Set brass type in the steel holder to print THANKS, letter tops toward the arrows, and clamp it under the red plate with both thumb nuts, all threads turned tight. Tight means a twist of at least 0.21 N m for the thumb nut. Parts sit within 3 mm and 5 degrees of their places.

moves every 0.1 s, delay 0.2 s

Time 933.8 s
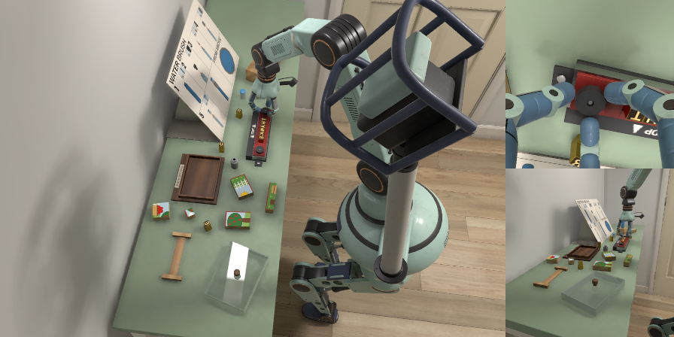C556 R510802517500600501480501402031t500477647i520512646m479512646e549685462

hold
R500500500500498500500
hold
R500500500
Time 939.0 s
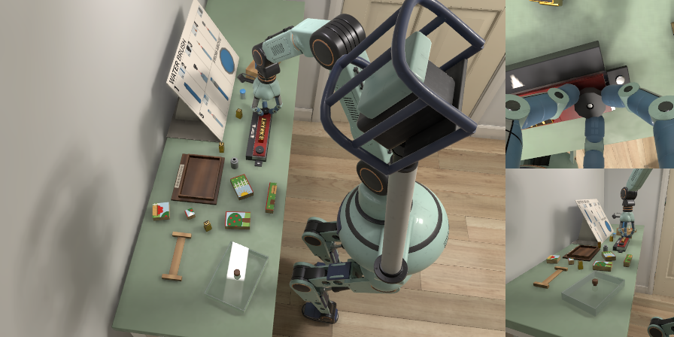C556 R510803516499600499580501559025t500480647i517511646m485514646e549685463

R500498500t500472498i521511500m478508500
R500490500i517508500m483506500
R501480499501499501500t500491500i509504500m491503500
R503469496505499504500t500502501
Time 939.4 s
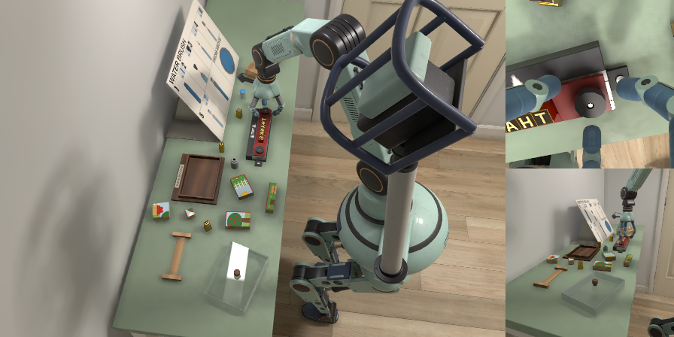C556 R510802517499600499581501559068t500455645i534521647m466521646e549685462

R505462494510500508500
R506459493514501511500
R506460494515501512500
R505463495513500511500
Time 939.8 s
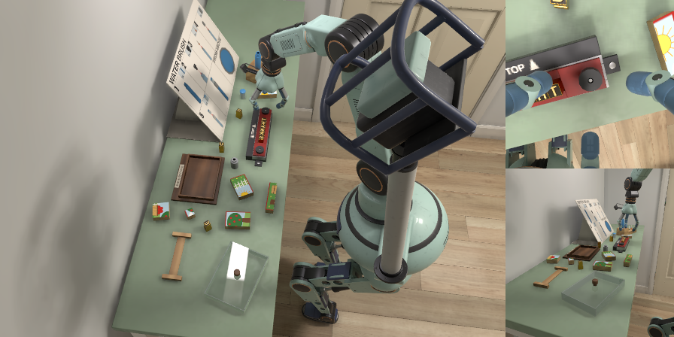C556 R512786515489599513580501560070t500457646i537522647m463522646e559676449

R504469496510500509500
R503477497507500506500
R503486497504500503500
R501493498
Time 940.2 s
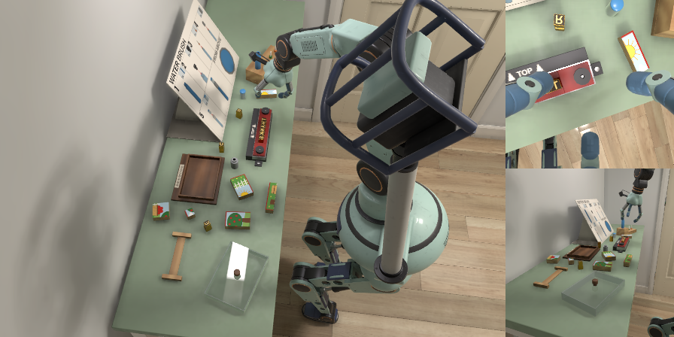C556 R513773513476593529580503560070t500457646i537522647m463522646e570670434

hold
hold
hold
hold
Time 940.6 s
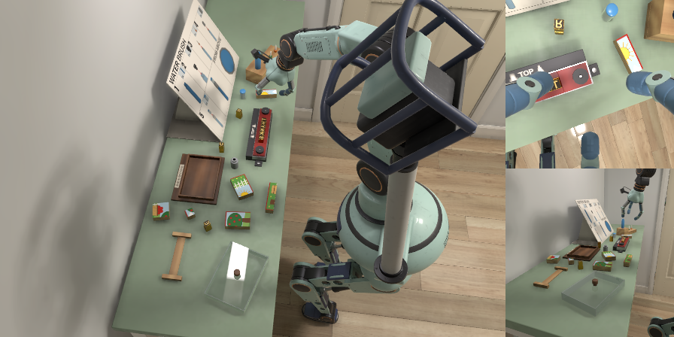C556 R514771513475592530580503560070t500457646i537522647m463522646e572670433

hold
hold
hold
hold
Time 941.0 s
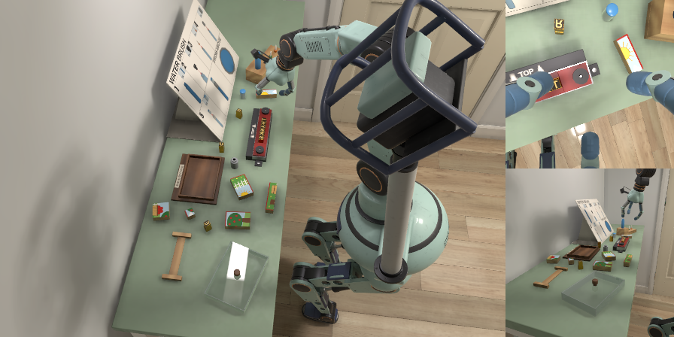C556 R514771513475592530580503560070t500457646i537522647m463522646e571670433

hold
hold
hold
hold
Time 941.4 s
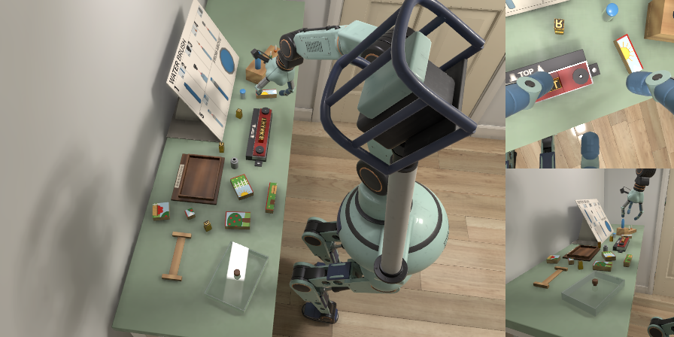C556 R514771513475592530580503560070t500457646i537522647m463522646e571670433

done
